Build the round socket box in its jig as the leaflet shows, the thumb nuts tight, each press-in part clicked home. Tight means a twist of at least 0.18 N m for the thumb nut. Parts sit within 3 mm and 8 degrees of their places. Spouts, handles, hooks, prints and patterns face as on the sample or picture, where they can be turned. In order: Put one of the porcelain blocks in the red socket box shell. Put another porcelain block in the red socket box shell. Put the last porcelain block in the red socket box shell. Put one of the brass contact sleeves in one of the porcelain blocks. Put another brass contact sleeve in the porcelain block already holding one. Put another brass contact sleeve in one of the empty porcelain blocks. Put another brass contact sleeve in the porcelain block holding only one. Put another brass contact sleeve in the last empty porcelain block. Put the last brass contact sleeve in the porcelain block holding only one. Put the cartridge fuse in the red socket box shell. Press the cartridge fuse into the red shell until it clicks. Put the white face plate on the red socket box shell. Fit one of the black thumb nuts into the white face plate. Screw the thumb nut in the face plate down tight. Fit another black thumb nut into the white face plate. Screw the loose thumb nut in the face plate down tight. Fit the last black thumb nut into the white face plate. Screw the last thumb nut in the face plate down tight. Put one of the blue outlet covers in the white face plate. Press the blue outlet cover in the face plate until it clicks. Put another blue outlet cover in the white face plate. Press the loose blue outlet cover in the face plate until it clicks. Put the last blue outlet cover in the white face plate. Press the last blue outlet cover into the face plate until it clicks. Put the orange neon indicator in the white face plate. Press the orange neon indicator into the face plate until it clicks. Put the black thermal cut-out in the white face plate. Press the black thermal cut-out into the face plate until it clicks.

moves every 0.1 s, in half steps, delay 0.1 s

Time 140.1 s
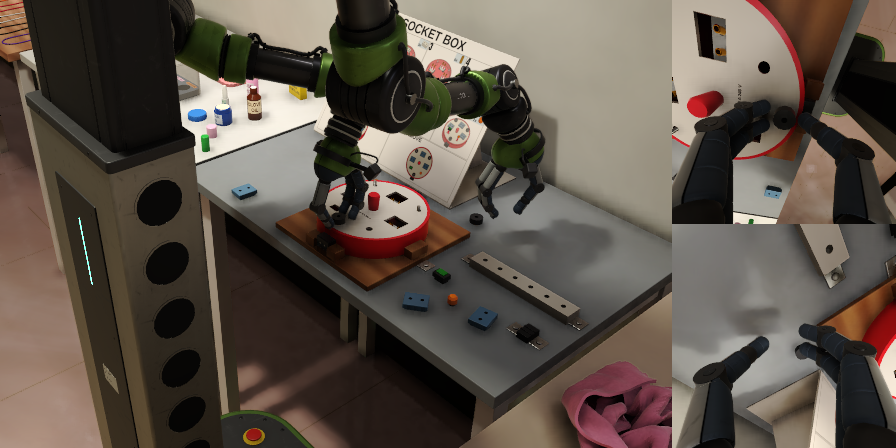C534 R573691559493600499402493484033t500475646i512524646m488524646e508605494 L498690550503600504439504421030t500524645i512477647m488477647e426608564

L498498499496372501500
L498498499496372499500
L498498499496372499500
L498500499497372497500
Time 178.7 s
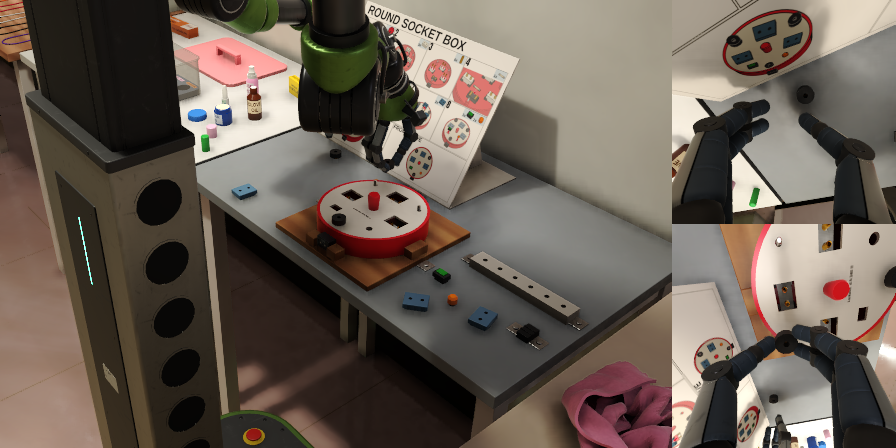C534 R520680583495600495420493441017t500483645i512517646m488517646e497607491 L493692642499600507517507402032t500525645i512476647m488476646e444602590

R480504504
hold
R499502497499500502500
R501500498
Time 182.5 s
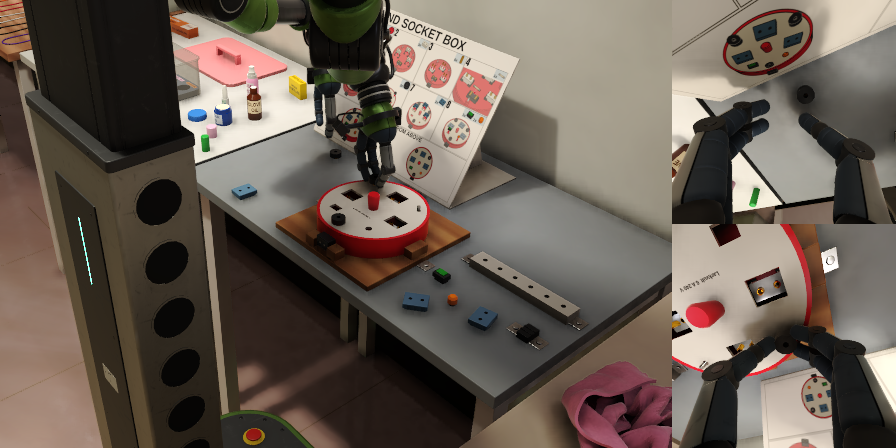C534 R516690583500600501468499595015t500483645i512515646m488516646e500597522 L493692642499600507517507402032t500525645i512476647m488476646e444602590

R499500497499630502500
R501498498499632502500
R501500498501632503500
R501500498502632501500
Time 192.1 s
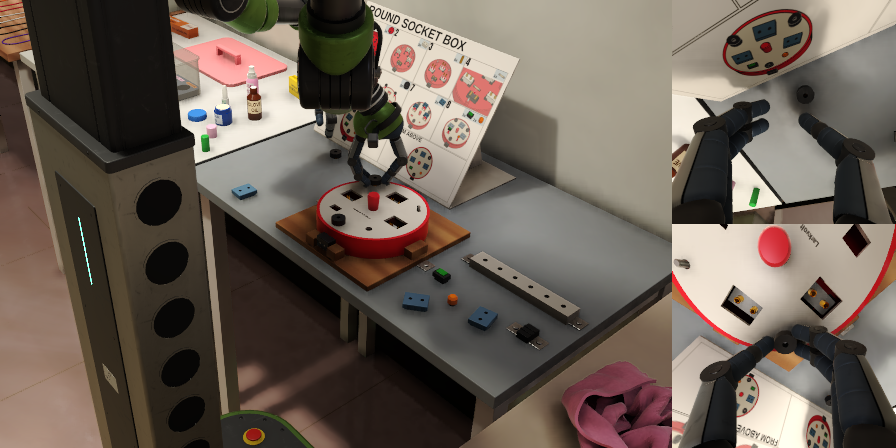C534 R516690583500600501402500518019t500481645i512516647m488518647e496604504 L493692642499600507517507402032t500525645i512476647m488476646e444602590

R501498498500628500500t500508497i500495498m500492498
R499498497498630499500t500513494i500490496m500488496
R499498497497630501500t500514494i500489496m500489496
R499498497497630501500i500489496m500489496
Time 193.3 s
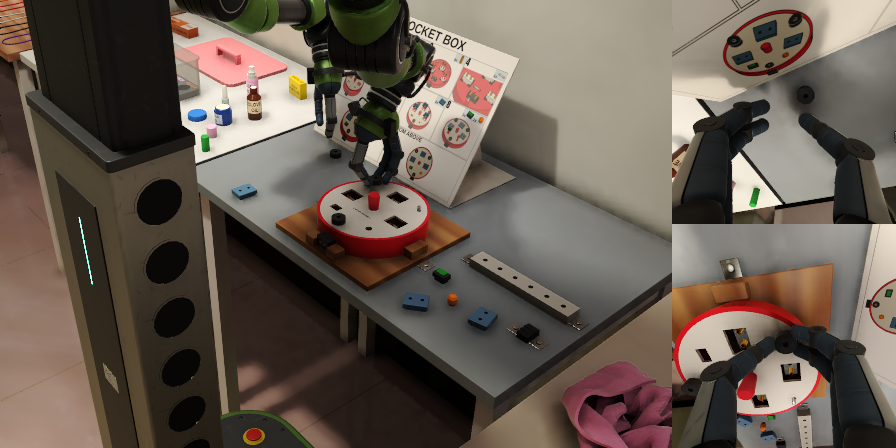C534 R516690584501600500585500552016t500483644i512516646m488516646e507597519 L493692642499600507517507402032t500525645i512476647m488476646e444602589

R499498497500628500500
R499498497500628500500
R501498498502628501500
R501498496502628501500
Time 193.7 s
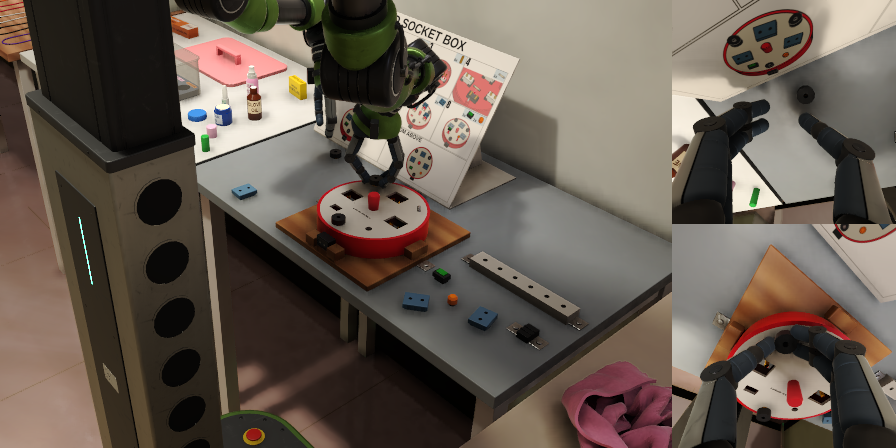C534 R516690584501600499597499475016t500483644i512516646m488516646e505603506 L493692642499600507517507402032t500525645i512476647m488476646e444602590

R501498496503628499500
R499498496503622499500t500510496i500492497m500491497
R499498497503592499500t500503499i500497499m500497499
R501496498504554499500t500499500i500501500m500501500
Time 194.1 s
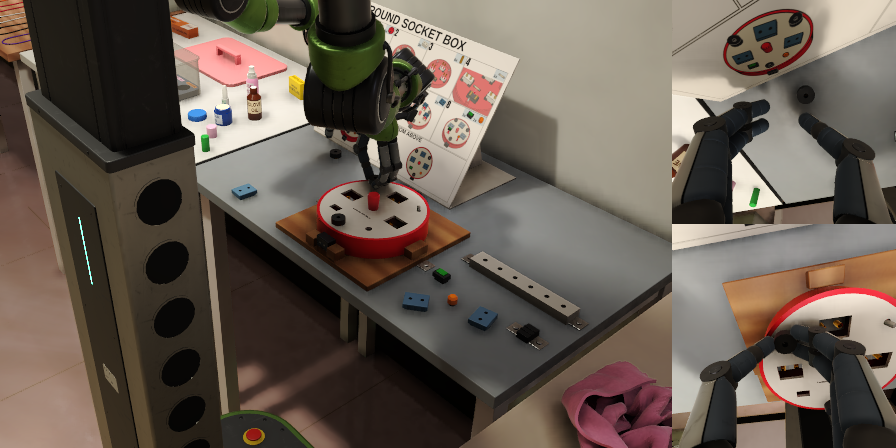C534 R516690584500600499551499414016t500483644i512515646m488516646e500607492 L493692642499600507517507402032t500525645i512476647m488476646e444602590

R501496498503524499500t500498500i500503500m500503500
R501498498t500498500i500504500m500504500
Rt500497500i500504500m500504500
hold
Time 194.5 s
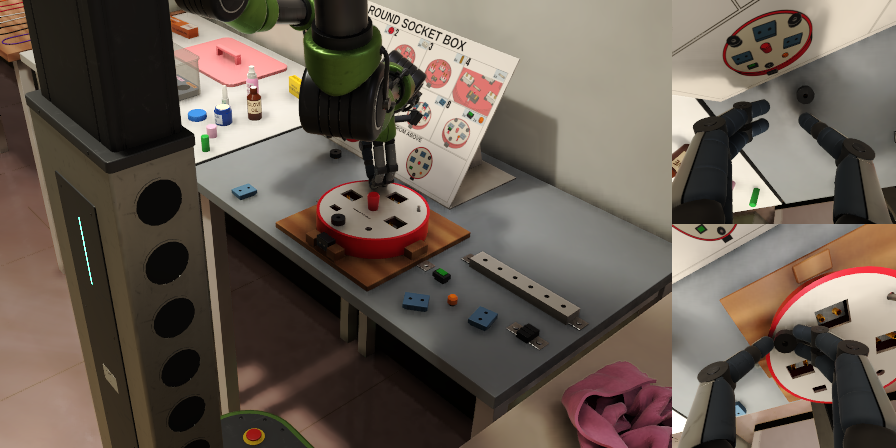C534 R516690584500600500536500407022t500480645i512519646m488519646e498607489 L493692642499600507517507402032t500525645i512476647m488476646e444602590

Ri500503500m500503500
Rt500498500
Ri500502500
R501498496
hold
R499500496
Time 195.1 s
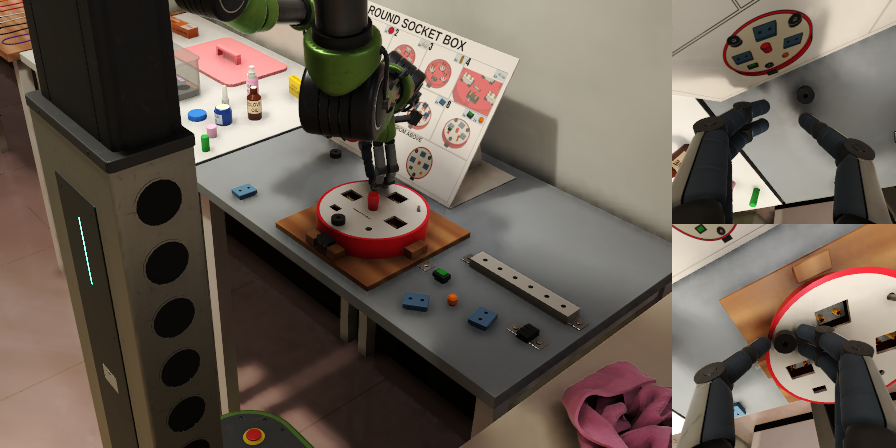C534 R516690584500600500536500407029t500477645i512522646m488523647e498607489 L493692642499600507517507402032t500525645i512476647m488476646e444602590

Rt500499501
hold
R501498498
hold
R501498498500476500500
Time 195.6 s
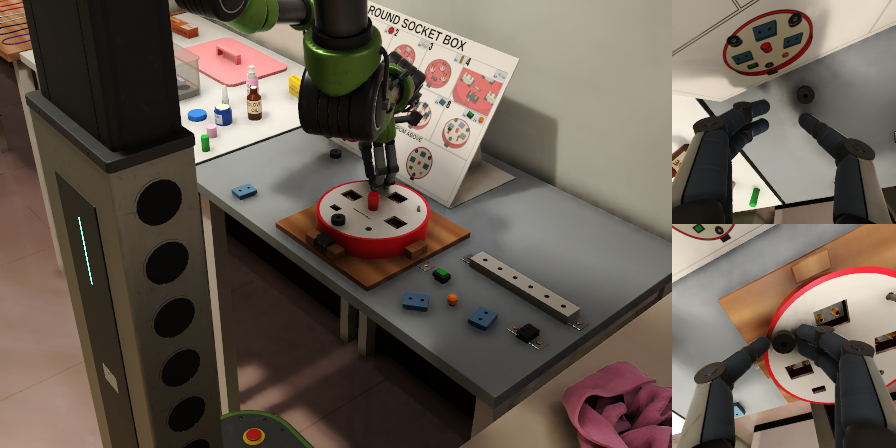C534 R516690583500600500536500407030t500475646i512523646m488523647e498607488 L493692642499600507517507402032t500525645i512476647m488476646e444602590

R499498497500434500500
R498498499500396500500
R498498499500378500500
R498498499500372500500
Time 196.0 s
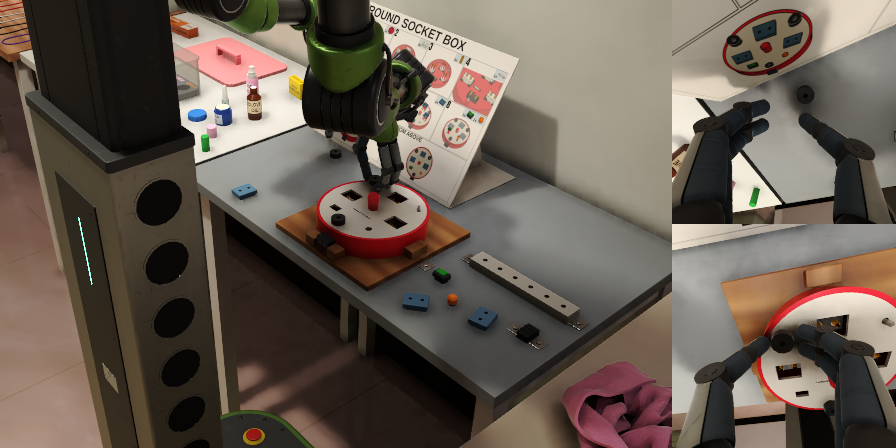C534 R516690583501600500565499424030t500475646i512523646m488523647e500606493 L493692642499600507517507402032t500525645i512476647m488476646e444602590

R499498497499372502500
R499498497499372502500
R499496497499372502500
R499496497500372500500
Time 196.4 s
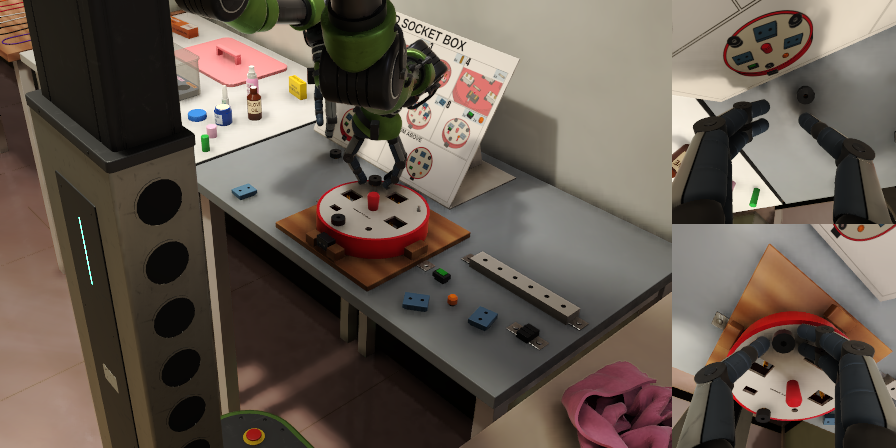C534 R516690583501600500600499494030t500475646i512523646m488523647e505603506 L493692642499600507517507402032t500525645i512476647m488476646e444602590

R499498497498372499500
R499498497498372499500
R501498498498374499500
R501498496498374499500
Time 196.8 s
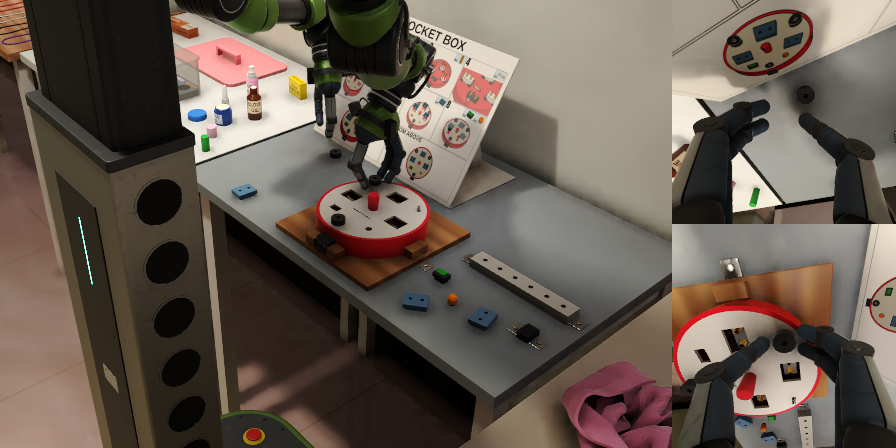C534 R516690583501600501573499568030t500475646i512523646m488523647e507597520 L493692642499600507517507402032t500525645i512476647m488476646e444602590

R499498496498372499500
R499496497500372500500
R499498497500372500500
R501498496498372499500
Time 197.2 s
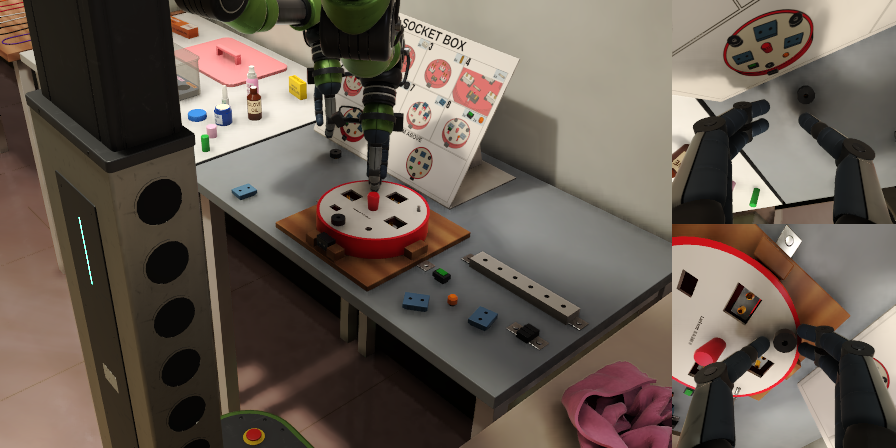C534 R516690583500600501502499600030t500475646i512523646m488523647e503595524 L493692642499600507517507402032t500525645i512476647m488476646e444602590

R501498496498372499500
R501498496501372498500
R499498497501372498500
R499500497501372498500
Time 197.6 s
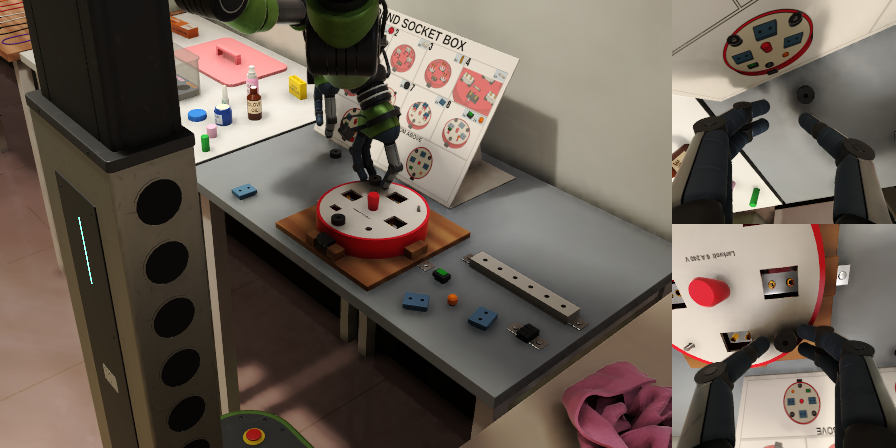C534 R516690583499600500430499571030t500475646i512523646m488523647e498599517 L493692642499600507517507402032t500525645i512476647m488476646e444602590

R501498498501372498500
R501498496501392498500t500506500i500495500m500495500
R501498496501428498500
R499500496500488500500t500506500m500495500
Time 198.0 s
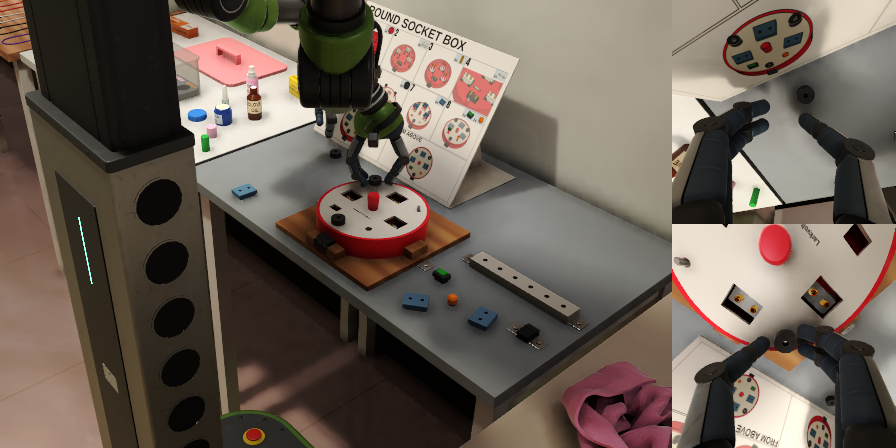C534 R516690583500600500400500501029t500476646i512522646m488522647e496604503 L493692642499600507517507402032t500525645i512476647m488476646e444602590

R499500497502552501500t500506500i500495500m500495500
R499500497502600501500t500506500i500495500m500500499
R499500497500622500500t500501499i500499500m500501499
R499498497498628499500t500507497i500497499m500495499
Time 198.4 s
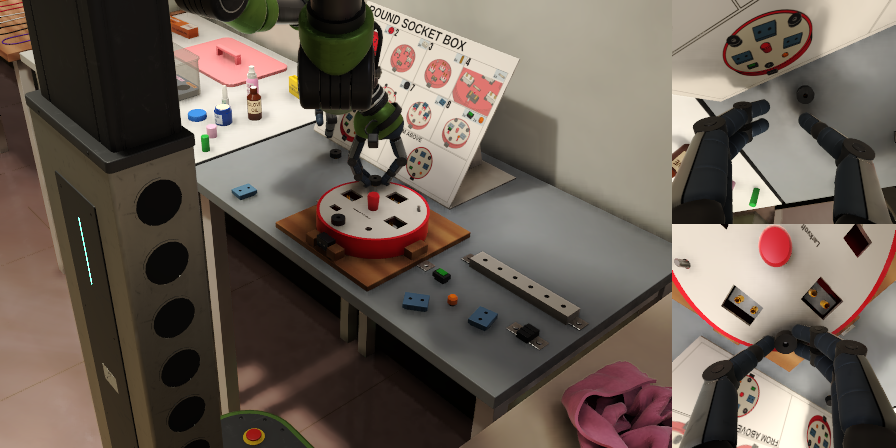C534 R516690583500600501402500518018t500482646i512517647m488518647e496604505 L493692642499600507517507402032t500525645i512476647m488476646e444602590

R499498497498630499500t500512495i500493497m500490498
R499498497500630500500t500516493i500489495m500487496
R499498496499630502500i500489496m500489496
R499498496499628502500i500489496m500489496
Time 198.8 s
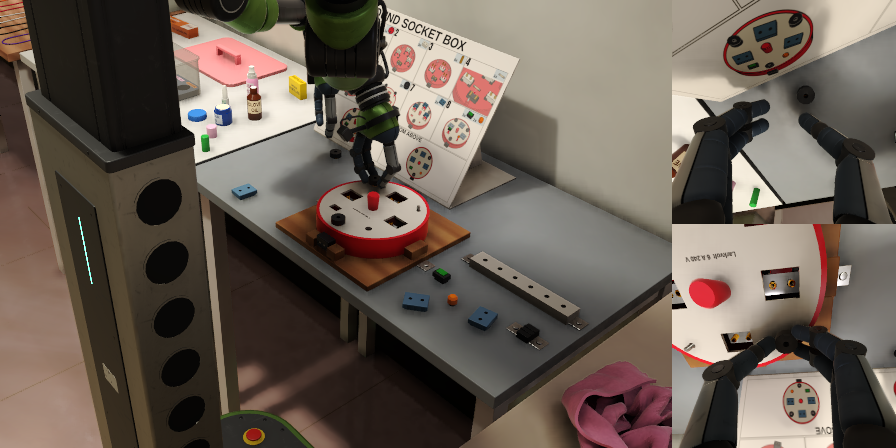C534 R516690583500600501445500583016t500484645i512516646m488517646e499598519 L493692642499600507517507402032t500525645i512476647m488476646e444602590

R499496496497628501500
R501496498497630501500
R501498498499630502500
R499498497499630502500
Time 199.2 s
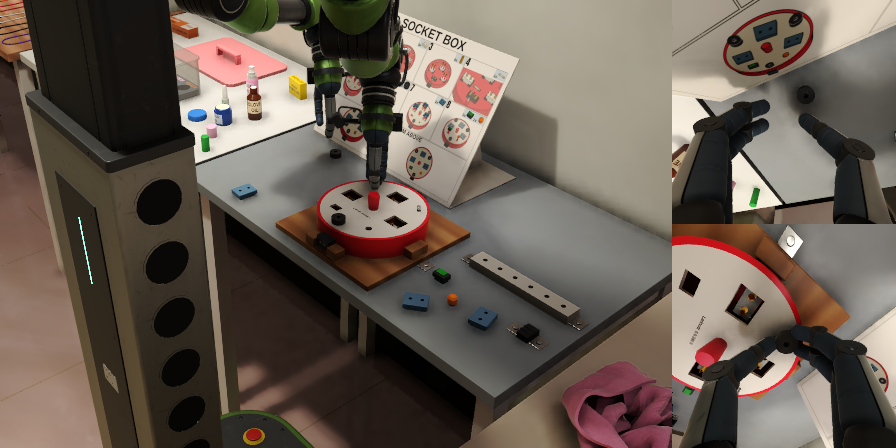C534 R516690583501600500521500598016t500484645i512516646m488517646e504595525 L493692642499600507517507402032t500525645i512476647m488476646e444602590

R499498497501628503500
R499496497501628503500
R499498496502628501500
R499498496500630500500
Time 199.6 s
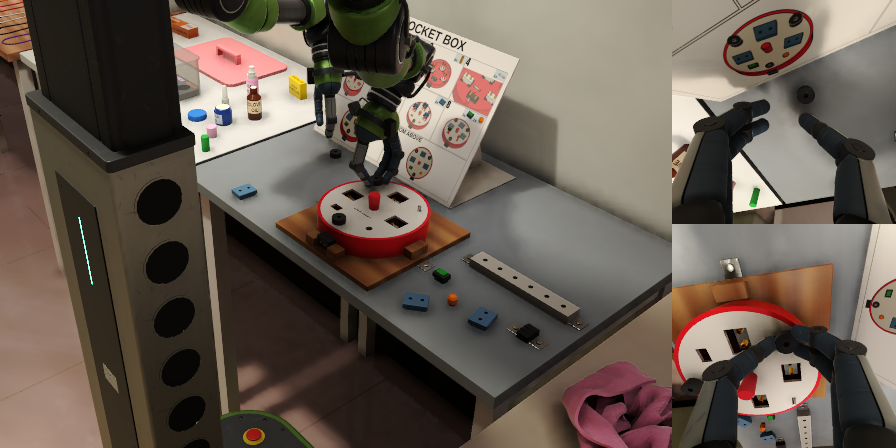C534 R516690584501600500585499552016t500484645i512516646m488517646e507598517 L493692642499600507517507402032t500525645i512476647m488476646e444602590

R499498496501630503500
R499498496501630503500
R500498494502628501500
R500498494502628501500
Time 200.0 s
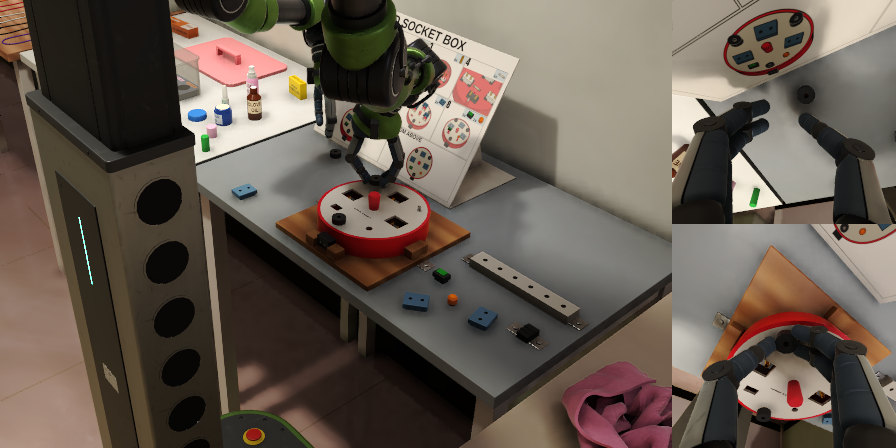C534 R516690584500600499594499465016t500484645i512516646m488517646e503605500 L493692642499600507517507402032t500525645i512476647m488476646e444602590

R500498494503630499500
R500498494502610501500t500508497i500495498m500494498
R499498496504574501500t500501500i500501500m500501500
R501498496503514499500t500499500i500502500m500502500
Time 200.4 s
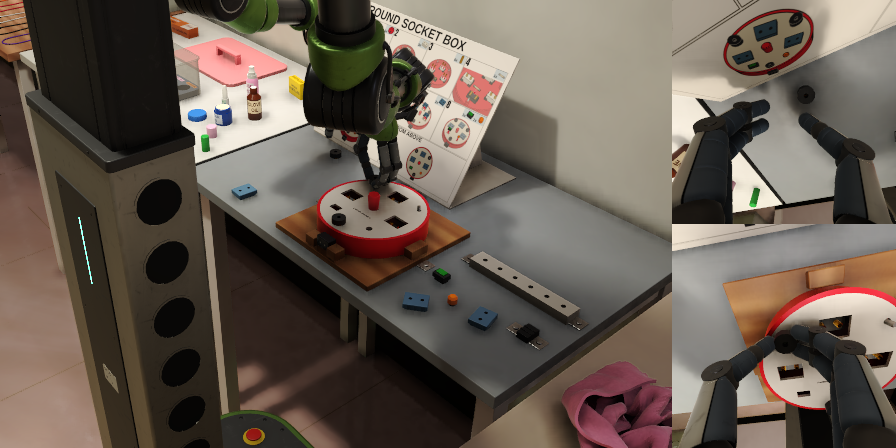C534 R516690584500600499551499414016t500483645i512516646m488516646e499607491 L493692642499600507517507402032t500525645i512476647m488476646e444602590

R501500496501448498500t500498500i500504500m500503500
R501500496501400498500t500498499i500504500m500504500
R501498498500378500500t500497499i500505500m500505500
R499498497502374501500t500497499
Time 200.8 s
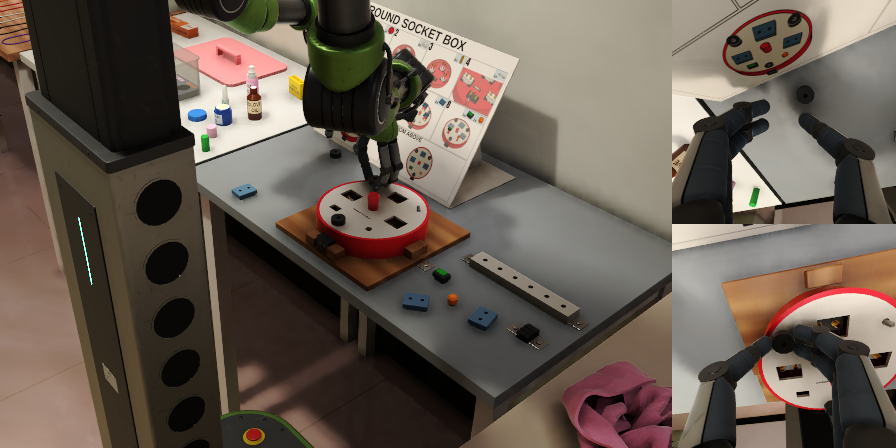C534 R516690583501600499565499424023t500479646i512519646m488519646e500606493 L493692642499600507517507402032t500525645i512476647m488476646e444602590

R499498497499372502500t500497500
R499498497499372502500t500498500
R499496497499372502500
R499496497500372500500t500500501
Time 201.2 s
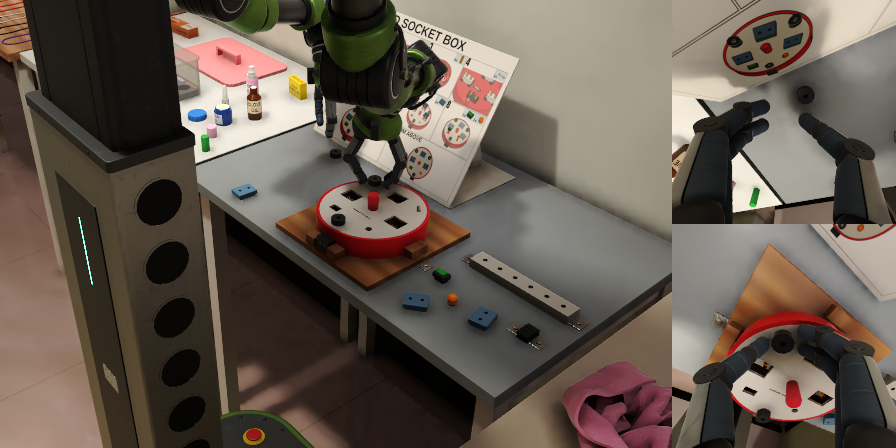C534 R516690583501600500600499494030t500475645i512522646m488522646e505603506 L493692642499600507517507402032t500525645i512476647m488476646e444602590

R499496497498372499500
R499498497498372499500t500501500
R499498497498372499500
R499498496498372499500
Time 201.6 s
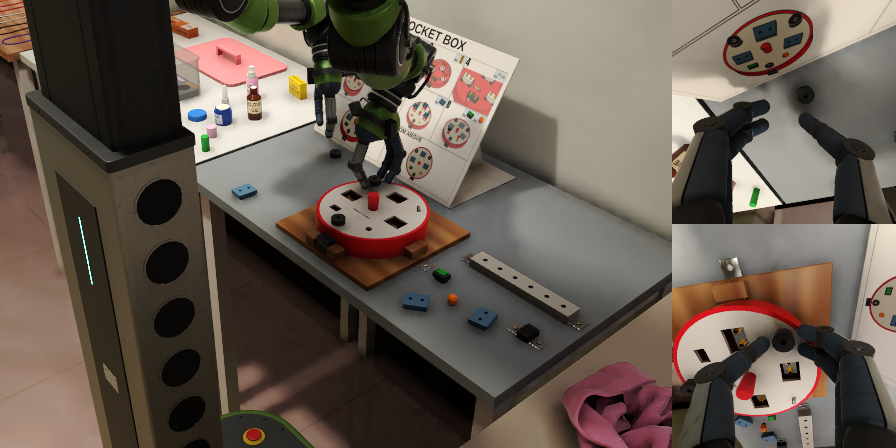C534 R516690583501600501574499568030t500475646i512523646m488523646e507597520 L493692642499600507517507402032t500525645i512476647m488476646e444602590

R499496497500372500500
R499498497500372500500
R501498498498372499500
R501498496498372499500
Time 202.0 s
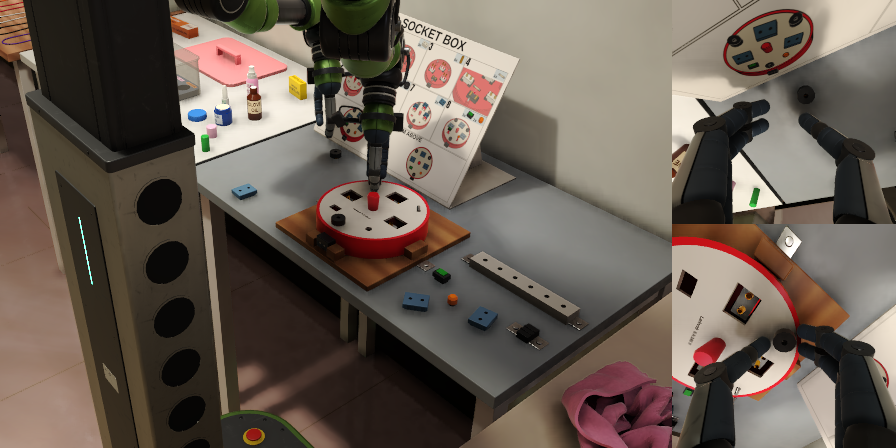C534 R516690583500600501502499600029t500476645i512523646m488523646e503595524 L493692642499600507517507402032t500525645i512476647m488476646e444602590

R501498498498374499500
R499500496500374500500
R501498496501372498500
R501498496501372498500
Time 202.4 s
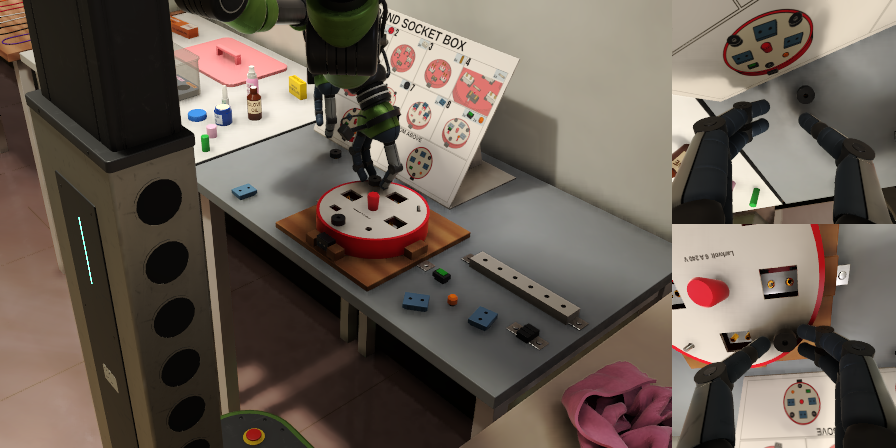C534 R516690584499600500430500571029t500476645i512523646m488523646e498599517 L493692642499600507517507402032t500525645i512476647m488476646e444602590

R501498496501372498500
R499498497501392498500t500504500i500496500m500496500
R499498497501428498500
R501498498502462501500t500504500m500496500
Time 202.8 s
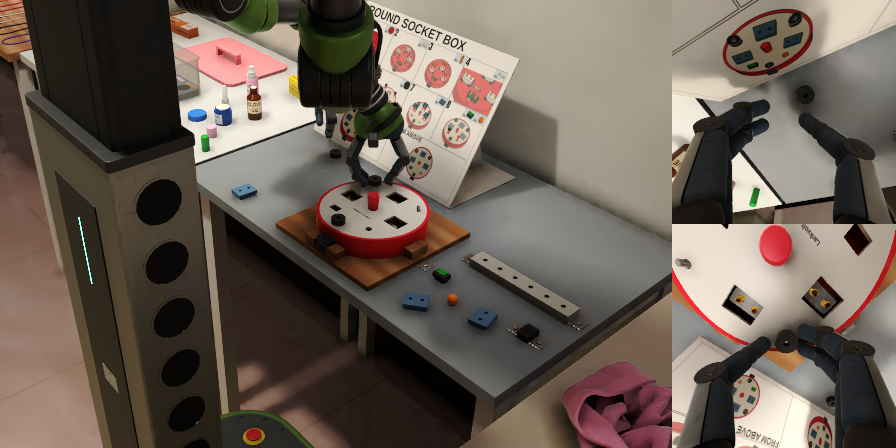C534 R516690583500600499400500502028t500477645i512522646m488522646e496604503 L493692642499600507517507402032t500525645i512476647m488476646e444602590

Rt500504500i500496500m500496500
Rt500504500i500496500m500499500
R499500497t500504500i500499500m500501500
Rt500501500m500499500
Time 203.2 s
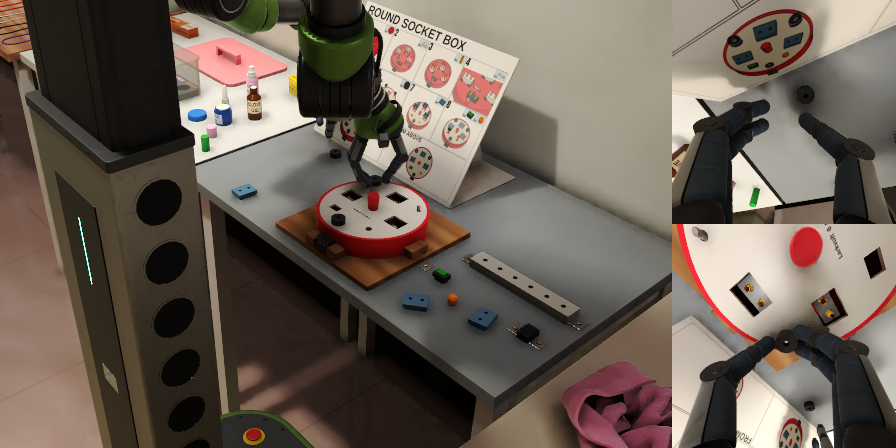C534 R517690584500600500401500485019t500482645i512518646m488519647e496605499 L493692642499600507517507402032t500525645i512476647m488476646e444602590

Rt500505498i500496499m500494499
R499500497500524500500t500514494i500488496m500488496
R499500496500566500500t500524488i500481492m500481492
R499500497500604500500t500528484i500478490m500477490
R499500497500622500500
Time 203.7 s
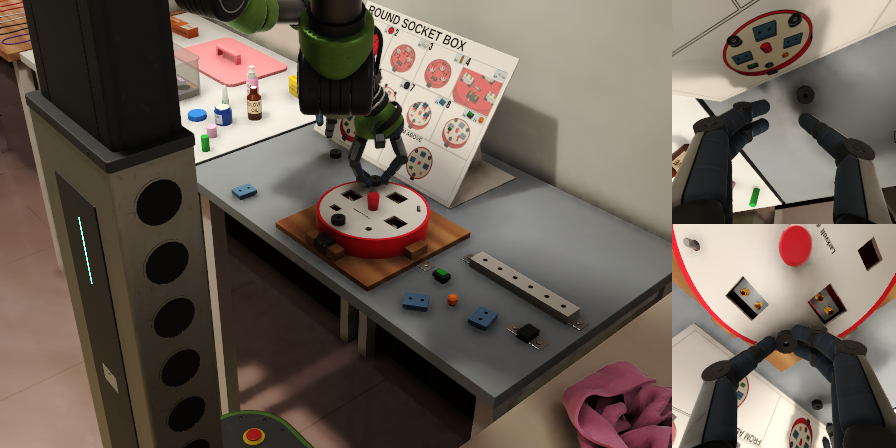C534 R516690583500600500400500500016t500484644i512516646m488517646e496605502 L493692642499600507517507402032t500525645i512476647m488476646e444602590

R499498497498628499500t500527485i500478490m500477490
R499498497498628499500
R499498497498628499500
R501498498498628499500
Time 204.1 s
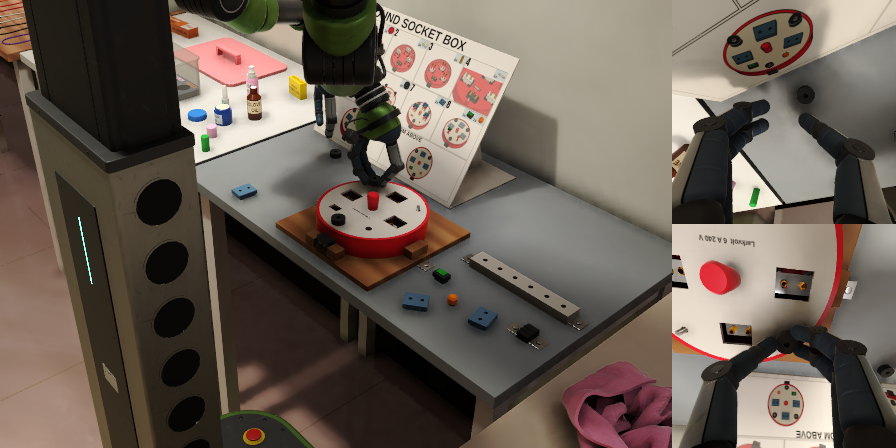C534 R516690583500600501429499571014t500485644i512516646m488517646e498599516 L493692642499600507517507402032t500525645i512476647m488476646e444602590

R501498498498628499500
R501498498500630500500
R499498496499630502500
R499498496499630502500
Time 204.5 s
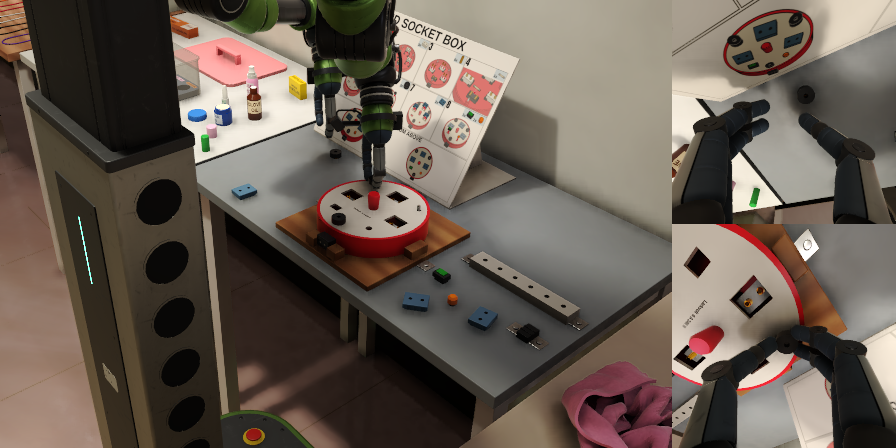C534 R516690583501600500501500600014t500485644i512516646m488517646e503595525 L493692642499600507517507402032t500525645i512476647m488476646e444602590

R501498496499628502500
R499498497501628503500
R499498497502628501500
R499498497502630501500
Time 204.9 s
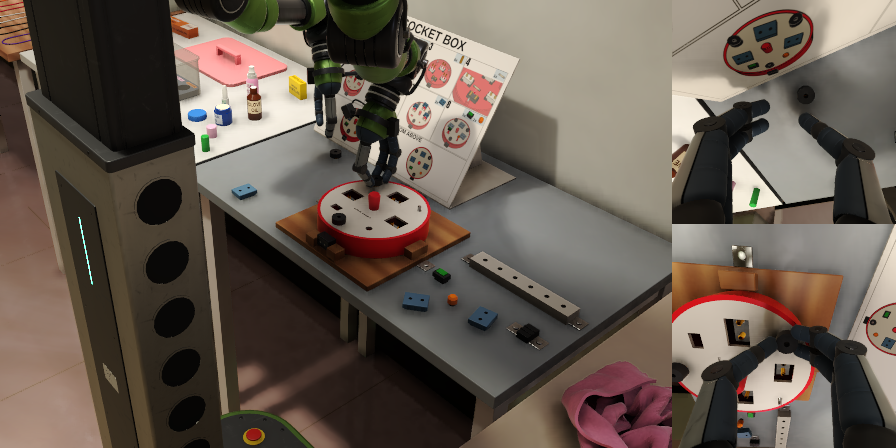C534 R516690583501600500573500568014t500485644i512516646m488517646e507597520 L493692642499600507517507402032t500525645i512476647m488476646e444602590

R501498496501630503500
R501498496501630503500
R501498496502630501500
R500498494502630501500
